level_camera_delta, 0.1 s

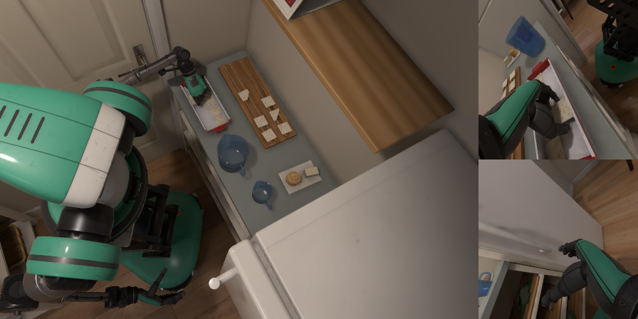R -163 1323 5, 74 11 66, 59 36 -72, 96, tips 15 -12 123, 21 106 124, 4 106 125, -13 107 122, -28 104 102. L -112 1225 777, 4 99 13, -50 -9 86, 32, tips 16 -14 124, 15 -77 125, 6 -44 71, -10 -41 63, -22 -40 57. Base. Camera 2089, 7 93 37, 100 -7 0

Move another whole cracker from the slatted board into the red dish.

R500500500 L499498503505500503503t500501500i500497500m500500500r500500501l500500500 B500500500
